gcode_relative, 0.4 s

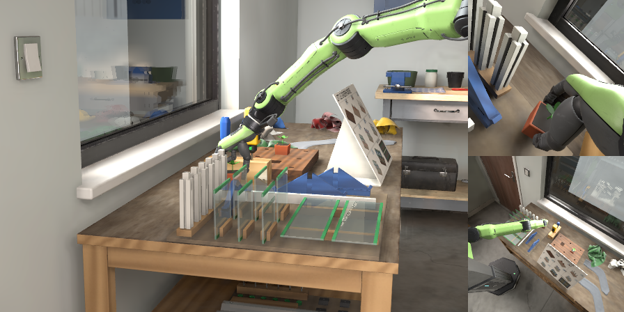R 189 -777 57, 0 0 -100, 69 -72 0, 41, tips 15 17 124, 24 73 125, 6 73 125, -10 41 58. Base. Camera 1503 351 451, -75 -64 -19, -65 76 0

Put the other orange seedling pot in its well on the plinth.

G91 G1 X-0.7 Y1.0 Z40.7 A0.0 B0.0 C-0.1 S26.7
M100 (ring) 0.0 0.8 -1.6
